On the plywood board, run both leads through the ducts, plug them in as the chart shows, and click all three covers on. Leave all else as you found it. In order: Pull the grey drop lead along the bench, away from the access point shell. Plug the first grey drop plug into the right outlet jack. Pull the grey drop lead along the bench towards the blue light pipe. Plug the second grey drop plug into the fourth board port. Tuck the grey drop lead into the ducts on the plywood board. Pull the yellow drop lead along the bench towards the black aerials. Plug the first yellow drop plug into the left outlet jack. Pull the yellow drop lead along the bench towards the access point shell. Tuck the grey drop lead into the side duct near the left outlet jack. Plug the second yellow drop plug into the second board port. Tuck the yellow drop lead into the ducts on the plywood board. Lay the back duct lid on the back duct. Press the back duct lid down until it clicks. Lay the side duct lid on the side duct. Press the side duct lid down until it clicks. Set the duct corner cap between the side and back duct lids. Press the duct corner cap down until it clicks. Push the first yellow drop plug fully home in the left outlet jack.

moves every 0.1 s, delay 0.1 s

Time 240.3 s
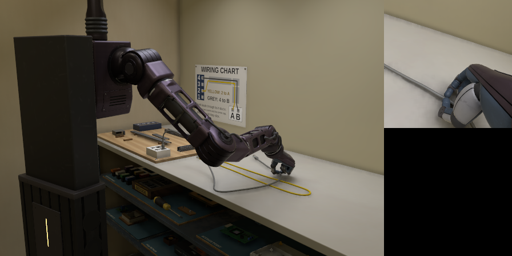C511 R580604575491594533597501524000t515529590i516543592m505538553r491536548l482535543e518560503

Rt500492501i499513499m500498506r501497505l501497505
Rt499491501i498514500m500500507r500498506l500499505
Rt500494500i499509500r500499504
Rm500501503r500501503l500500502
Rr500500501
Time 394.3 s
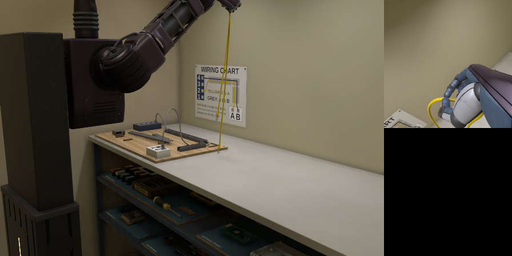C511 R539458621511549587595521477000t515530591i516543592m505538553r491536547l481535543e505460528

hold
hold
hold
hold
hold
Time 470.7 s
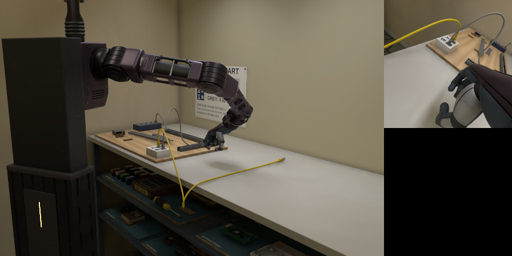C511 R522591608484597483427500569014t514521590i514558592m505537562r492534555l482533550e518518552

hold
hold
hold
hold
hold
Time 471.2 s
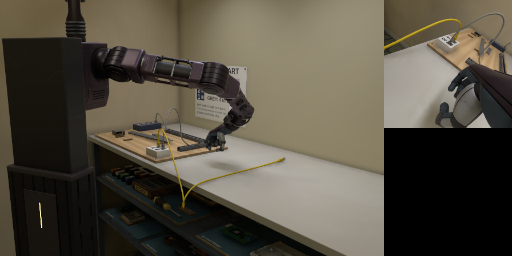C511 R522591607484597483428500569014t514521590i514558592m505537562r492534555l482533550e518518551

R499497520501504499500t501505500i501495500
R498493541502509498500
R497491551502511497500i501495500
R498492550502511497500i500497500
R498492549502511497500
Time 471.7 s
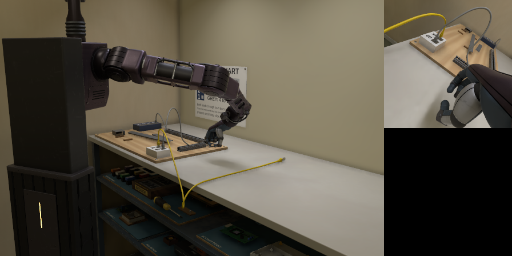C511 R522589620484598486435500576007t514526590i515553592m505537562r492534555l482533550e519520557

R498492548502511497500t500497500
R495493548502510497500t500504498i501493497m500500499r500500499l500500499
R492496549502510497500t500501500i500499500m499500500r500500501l500500501
R486499547502508498500t500506498i501494498m500500499r500500499l500500499e498504531
R481502545501507499500t500499501i499503501m500500501r500500501l500500501
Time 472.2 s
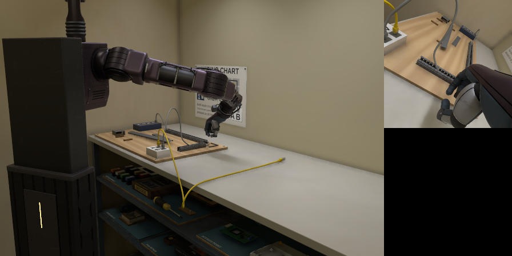C511 R521586646487599492451500587002t515528590i515548590m505537562r492534555l482533549e519525571

R476505544501506499500
R475507538501505499500m500500501
R483504524
hold
R498499500500500500500
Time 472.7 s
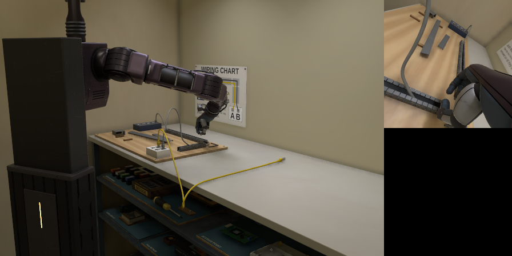C511 R511589667487599494459500591004t515527591i515551591m505537563r492534556l482533550e516528586

hold
Rt497498506i502494501
Rt497512508i503490502
Rt497516505i502490501
Rt499514503i501490500
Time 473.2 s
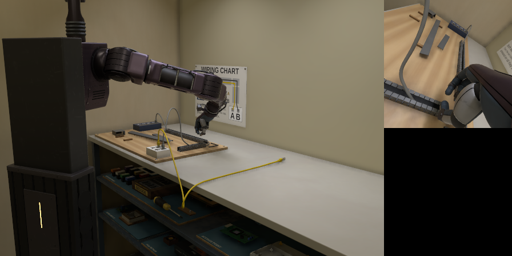C511 R510589667487599494459500591002t513527596i517547593m505537563r492534556l482533550e516528587

Rt499505503i499490500
Rt500502503i499490499
Rt500500502i498493500
Rt501499502i499498503
Rt501500501i499500503
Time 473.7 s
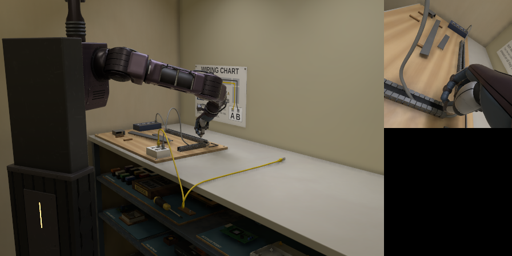C511 R510589667487599494459500591000t508536602i518536596m505537563r492534556l482533550e516528587

Ri499503504
Ri500505504
Ri501505504
Ri501505504
Rt510491501i501509503
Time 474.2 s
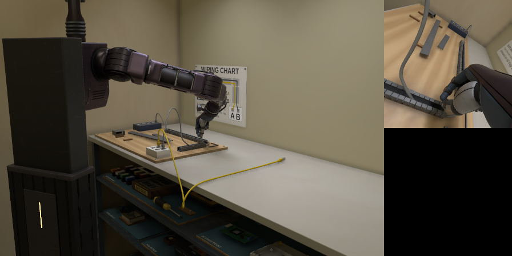C511 R510589667487599494459500591000t508535604i517540602m505537563r492534556l482533550e516528587

Ri500510502
hold
hold
hold
hold
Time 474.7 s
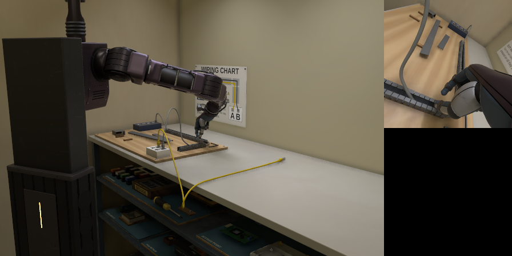C511 R510589667487599494459500591006t518526604i518552605m505537563r492534556l482533550e516528587

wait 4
Rt500506500i500493500
hold
hold
Rt500503500
hold
hold
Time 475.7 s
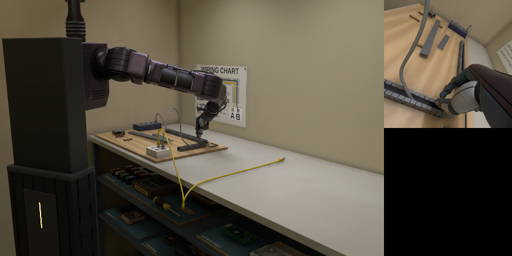C511 R510589667487599494459500591000t518532605i518545605m505537563r492534556l482533550e516528587

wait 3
R496509497500499500500
R492517494500497500500
R487516491500497500500
R482510488500498500500
R478505484500498500500
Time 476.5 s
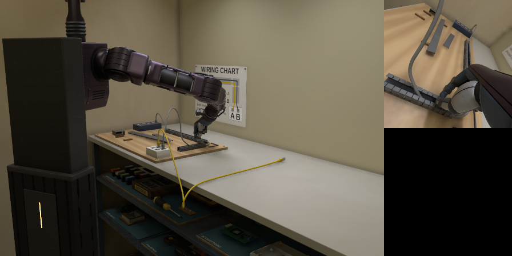C511 R509593666487599494457500590000t518532605i518545605m505537563r492534556l482533550e515530586

R476501483
R476499483500499500500
R476499483500499500500e504493486
R475500483500499500500e504492487
R475500483500499500500
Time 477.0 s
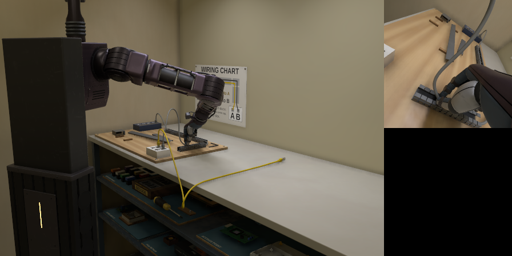C511 R496595656488599494454500589000t518532605i518545605m505537563r492534556l482533550e517528578

R477501484
R480503486500499500500
R485507491
R489509497
R491506502
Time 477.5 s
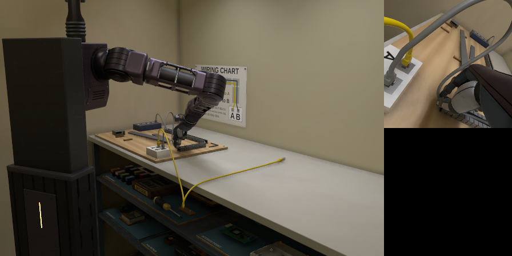C511 R486597649488599494453500588000t517532605i518546606m505537563r492534556l482533550e518527573

R493502505
R495500504
hold
hold
hold
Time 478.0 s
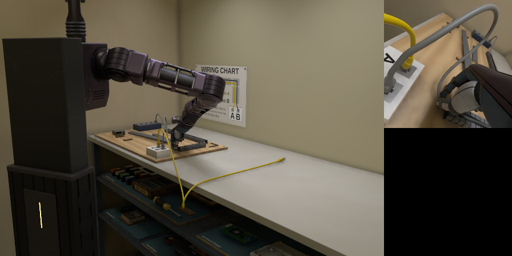C511 R484598651488599494453500588000t517532605i518546606m505537563r492534556l482533550e518529575

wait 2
R498497500
R498495500
R498493501
R499493501
R499492501
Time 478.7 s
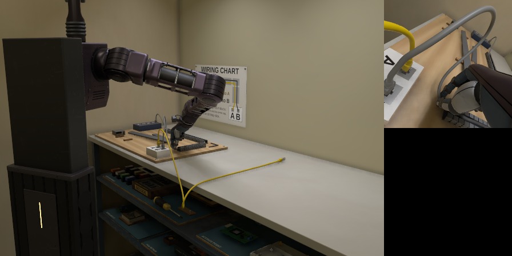C511 R483597651488599494453500588000t517531605i518546606m505537563r492534556l482533550e518528575

R500491501
R501491501
R501492501
R501495501
hold
